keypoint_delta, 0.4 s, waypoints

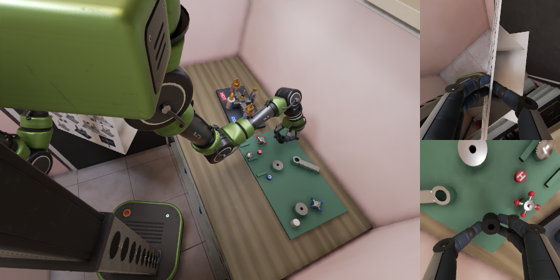R 402 739 533, 0 100 0, -91 0 41, 21, tips 0 -19 145, 12 20 147, -12 17 147. L -517 599 605, -29 96 -2, 37 13 92, 0, tips 0 7 144, 12 -6 146, -12 -7 146. Base. Camera 1671, 7 82 56, 100 -8 0

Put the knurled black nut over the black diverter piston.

R434431630485500509511500495t500512496i500490497m500492498 L500499501500500499500500499t500475485i500523486m500523487
